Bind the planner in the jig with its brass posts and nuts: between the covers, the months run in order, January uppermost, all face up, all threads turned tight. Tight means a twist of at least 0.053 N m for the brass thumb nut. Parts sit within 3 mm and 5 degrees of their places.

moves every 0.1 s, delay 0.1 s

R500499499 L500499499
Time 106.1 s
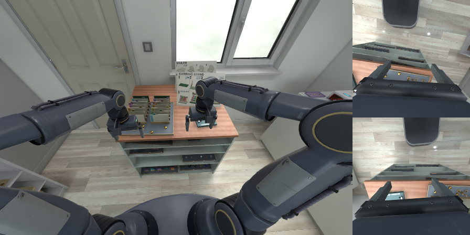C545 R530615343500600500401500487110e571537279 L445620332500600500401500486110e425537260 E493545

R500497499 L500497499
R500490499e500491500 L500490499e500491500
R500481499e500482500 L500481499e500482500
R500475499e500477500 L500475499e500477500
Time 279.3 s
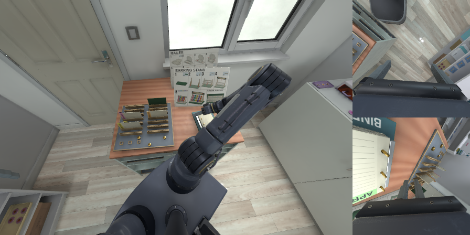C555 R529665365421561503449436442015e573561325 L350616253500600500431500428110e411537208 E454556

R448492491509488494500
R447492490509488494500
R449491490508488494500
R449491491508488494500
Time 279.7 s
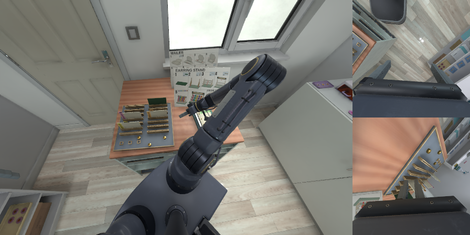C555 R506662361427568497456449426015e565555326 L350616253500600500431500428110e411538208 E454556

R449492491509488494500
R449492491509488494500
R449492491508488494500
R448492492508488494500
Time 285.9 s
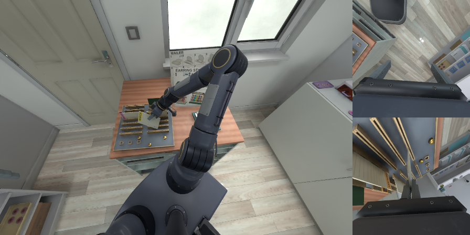C555 R458656353436575485484467407002e546556341 L350616253500600500431500428110e412537208 E454556

R549501506488512509500
R549501506488512509500
R547502506488511509500
R548502506487511509500
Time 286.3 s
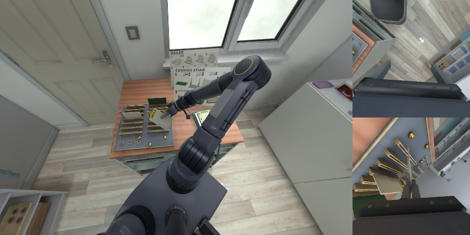C555 R478657355424563485474449418002e564561334 L350616253500600500431500428110e412537208 E454556

R548502506487511509500
R547501506488511509500
R547501506488512509500
R548502506487512509500
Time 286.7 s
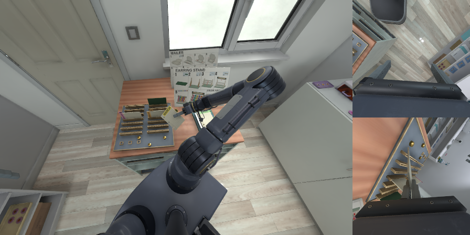C555 R501658359413548488470429436002e576566328 L350616253500600500431500428110e411538208 E454556

R548503506487511509500
R548503507487511509500
R548503507488511509500
R548504506488511509500
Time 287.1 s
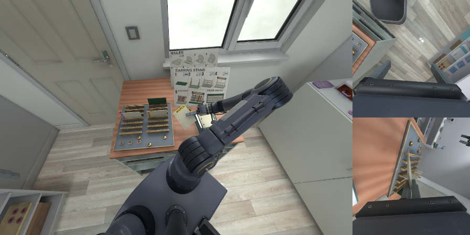C555 R518659362407536495470416454002e584572323 L350616253500600500431500428110e411538208 E454556

R548505506488512509500
R548505507487512509500
R548505507487511509500
R547506507488511508500
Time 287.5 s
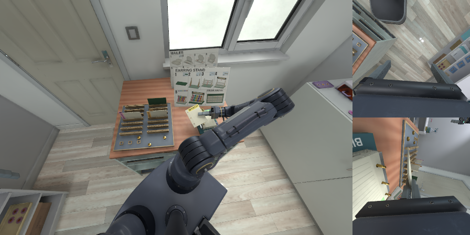C555 R539661365403523506476406475002e590581320 L350616253500600500431500428110e411538208 E454556

R542507507490510507500
R536508505491509507500
R523510503494506505500
R511512501497503502500
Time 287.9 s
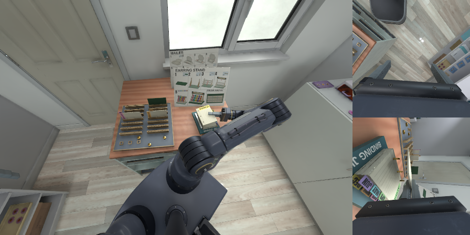C555 R558665368403513518485401495002e595591318 L350616253500600500431500428110e411538208 E454556

R503510501
R501506500
R500503499
R499500499500500500500
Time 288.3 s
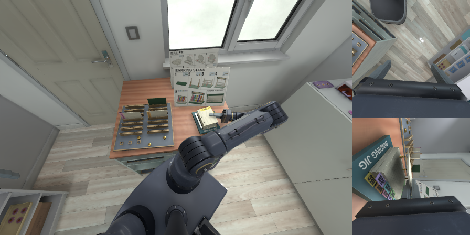C555 R560668369403513519486401496002e596597318 L350616253500600500431500428110e411538208 E454556

R499499499
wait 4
R499499498
hold
hold
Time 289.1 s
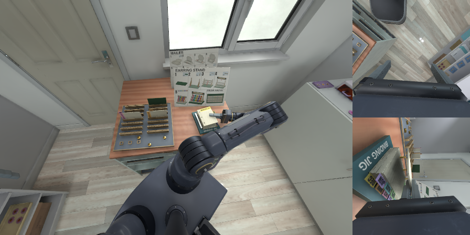C555 R559669368403513519486401497002e596597318 L350616253500600500431500428110e411538208 E454556

hold
R500502500
R500504500
R500506499
R500507499500500499500
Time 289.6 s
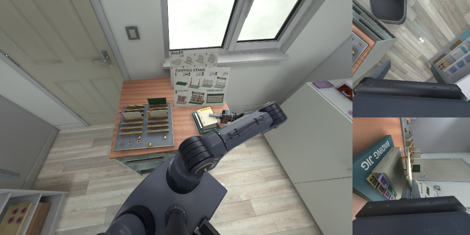C555 R560670369403513519486401497002e596598318 L350616253500600500431500428110e411538208 E454556

R499506499501500495500
R499503499503500492500
R499500498503500491500
R500499498502500492500
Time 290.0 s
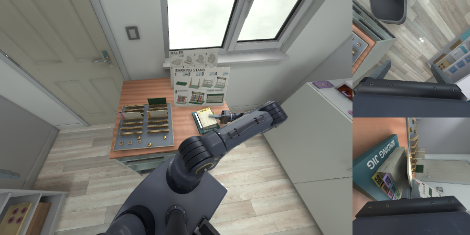C555 R559672369404520519479402494002e596596318 L350616253500600500431500428110e411538208 E454556

hold
hold
hold
hold
R500499499500500500513
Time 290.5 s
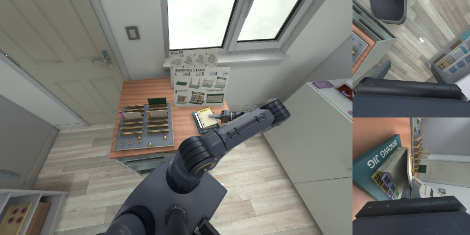C555 R559672368405525520473404493002e595593318 L350616253500600500431500428110e411538208 E454556

hold
hold
hold
hold
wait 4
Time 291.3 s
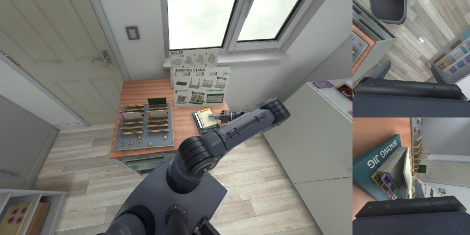C555 R559672368405525519474404493015e595593318 L350616253500600500431500428110e411538208 E454556

hold
R503499500501500499500
R509499502501500497500
R519499504502500493500
R532499507503500489500
R539498509503500487500
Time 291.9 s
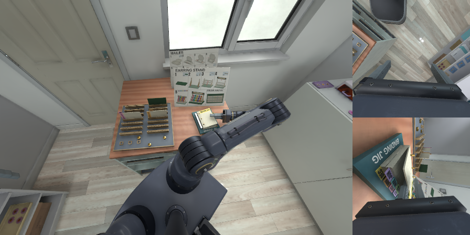C555 R563672369406529520469405492015e595592318 L350616253500600500431500428110e411538208 E454556

R538498510504499486500
R520496507506497487500
R489493503508493489500
R464490500509489491500
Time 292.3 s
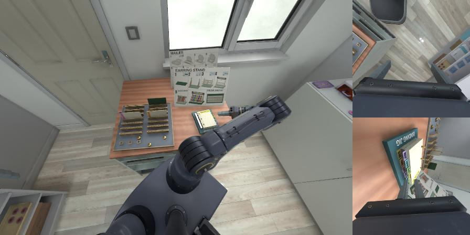C555 R577671373413545521452414485015e593589319 L350616253500600500431500428110e411538208 E454556

R451489499509487492500
R446488498510486493500
R446488498510486493500
R446488498510486493500
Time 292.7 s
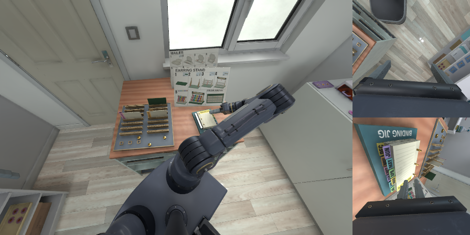C555 R559667374416553512446423465015e587576321 L350616253500600500431500428110e411538208 E454556

R445488498510485493500
R446488498510485493500
R448488498510486493500
R446488498510486493500
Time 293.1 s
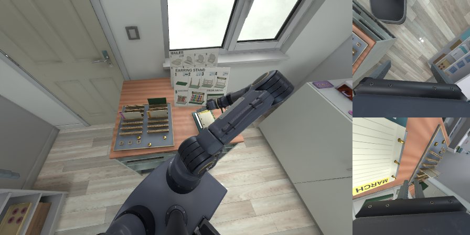C555 R539663373420560504448434446015e578565324 L350616253500600500431500428110e411538208 E454556

R446488498510486493500
R447488498510486493500
R447488499510486493500
R450489499510486493500
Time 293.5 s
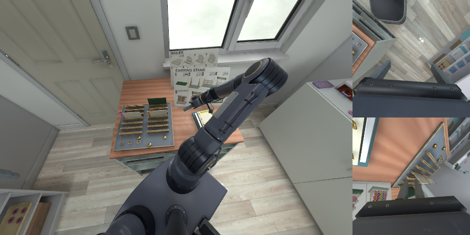C555 R513658373427569497457450425015e569557326 L350616253500600500431500428110e411538208 E454556

R452490499510486493500
R454491499510486493500
R459493499510486493500
R463495499511486493500
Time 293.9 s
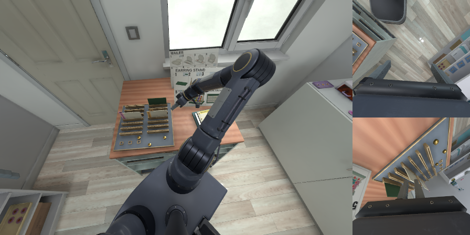C555 R493654373436577493469466411015e559553330 L350616253500600500431500428110e412537208 E454556

R467496499511486493500
R471497499510486493500
R474498500510485492500
R477500500510485492500
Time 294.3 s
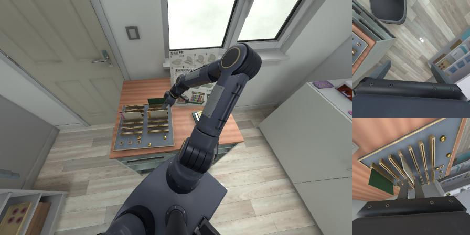C555 R478653372446584493487483402015e550551334 L350616253500600500431500428110e412537208 E454556

R479500500511486493500
R483503500509489495500
R490508500505493497500
R496509499502496498500
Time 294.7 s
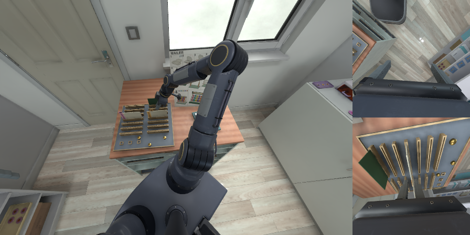C555 R469653373456590496506498400015e541551337 L350616253500600500431500428110e412537208 E454556

R499505499
hold
R501499499
hold
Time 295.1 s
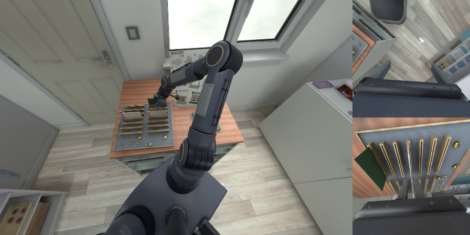C555 R467656373458591496509500400015e540552339 L350616253500600500431500428110e412537208 E454556

hold
hold
R501500499
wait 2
R501499500
hold
R501500499
R501506499
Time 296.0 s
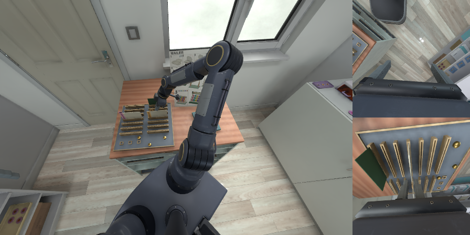C555 R468656373458591496509500400015e540552339 L350616253500600500431500428110e412537208 E454556

R501513499
R500522499
R500528499501500500500
R501525499
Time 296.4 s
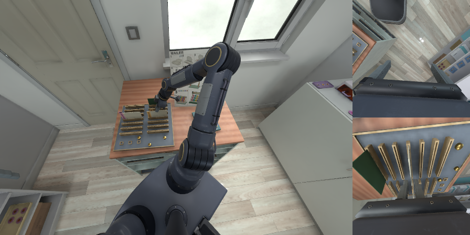C555 R468660373458591496509500400015e539555342 L350616253500600500431500428110e412537208 E454556

R501518499
R501508499
hold
R500499499
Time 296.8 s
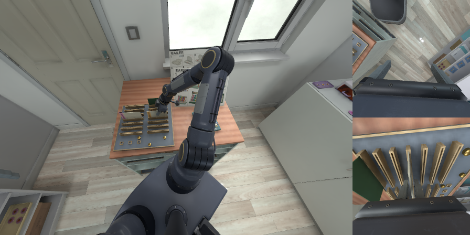C555 R468670373458591496509500400015e538559347 L350616252500600500431500428110e412537208 E454556

hold
hold
hold
R501499499500500500484
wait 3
